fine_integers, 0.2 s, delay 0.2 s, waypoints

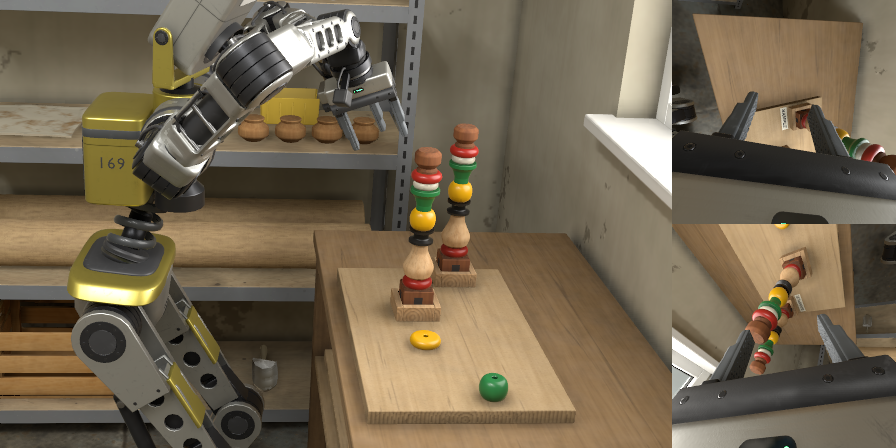R 389 -72 390, 38 23 -89, -92 8 -38, 76. L 376 265 299, 41 24 -88, 91 -21 37, 60. Base. Camera 311 -1813 921, 1 93 -37, 100 1 5
38882,-7207,38966,-18668,19280,-1400,7634,37589,26465,29868,22627,19146,7459,6042,0,0,0

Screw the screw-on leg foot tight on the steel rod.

37972,-7686,38963,-18700,18778,-1505,7634,37632,26438,29846,22629,19152,7466,6042,1,-2,-4
